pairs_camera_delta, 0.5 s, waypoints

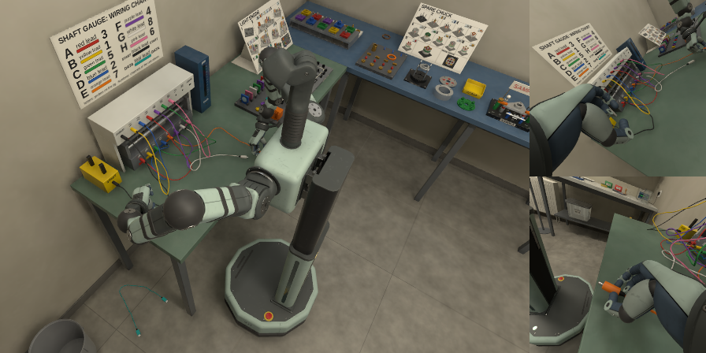R -19 -102 1631, 25 86 45, -79 44 -42, 3, tips 14 27 90, 16 48 91, 5 36 59, -8 34 52. L -376 78 1177, 8 26 96, 25 93 -27, 14, tips 14 -21 90, 14 -58 91, 6 -37 62, -8 -34 55. Base. Camera 2106, 8 -61 -79

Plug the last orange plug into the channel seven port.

R: position x=-1 y=-5 z=-5 rotation rx=-0.1 ry=+0.0 rz=+0.0 grip=-3 thumb thumb_x=+2 thumb_y=+12 thumb_z=-6 index index_x=+1 index_y=-11 index_z=-6 middle middle_x=+0 middle_y=+0 middle_z=-5 ring ring_x=+0 ring_y=+1 ring_z=-4 | L: position x=+0 y=+0 z=+0 grip=-1 thumb thumb_x=+0 thumb_y=+0 thumb_z=+0 index index_x=+0 index_y=-1 index_z=+0 middle middle_x=+0 middle_y=+1 middle_z=+0 ring ring_x=+0 ring_y=+0 ring_z=+0 | base forward=+0 left=+0 turn_left=+0.0
